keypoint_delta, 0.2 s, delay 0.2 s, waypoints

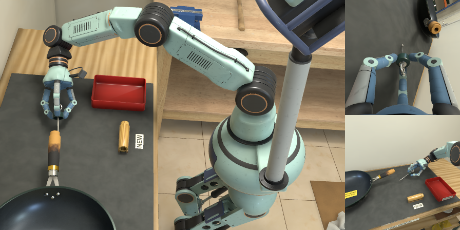R -227 1035 964, 12 48 -87, -83 -43 -35, 28, tips 0 -21 146, 21 12 146, -17 11 147. Base. Camera 1102, 9 72 69, 99 -13 0

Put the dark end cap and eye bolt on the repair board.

R499520505487506503510520512t500507497i491496496m511494495 B500500500
